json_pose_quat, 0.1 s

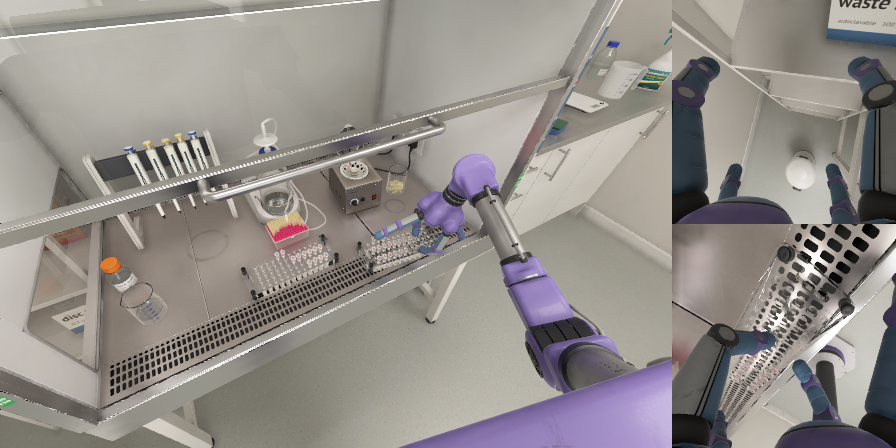R 606 -407 58, 12 24 -96, -99 5 -11, 40, tips 0 -29 178, 146 0 157, 0 31 179, -146 0 157. L 547 782 493, 42 43 -80, 87 -43 23, 195, tips 0 110 179, 110 0 179, 0 -110 179, -110 0 179. Camera 96 -19 731, 68 -17 -72, -24 -97 0
{"right": {"position": [0.606, -0.407, 0.058], "rotation": [0.129, -0.687, 0.714, 0.048], "gripper": 0.040, "thumb": [0.000, -0.029, 0.178], "index": [0.146, 0.000, 0.157], "middle": [0.000, 0.031, 0.179], "ring": [-0.146, 0.000, 0.157]}, "left": {"position": [0.547, 0.782, 0.493], "rotation": [0.064, -0.786, -0.531, -0.310], "gripper": 0.195, "thumb": [0.000, 0.110, 0.179], "index": [0.110, 0.000, 0.179], "middle": [0.000, -0.110, 0.179], "ring": [-0.110, 0.000, 0.179]}}

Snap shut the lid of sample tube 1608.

{"right": {"position": [0.602, -0.409, 0.052], "rotation": [0.107, -0.685, 0.717, 0.072], "gripper": 0.045, "thumb": [0.000, -0.033, 0.182], "middle": [0.000, 0.028, 0.179]}, "left": {"position": [0.548, 0.781, 0.493], "rotation": [0.065, -0.787, -0.530, -0.310]}}
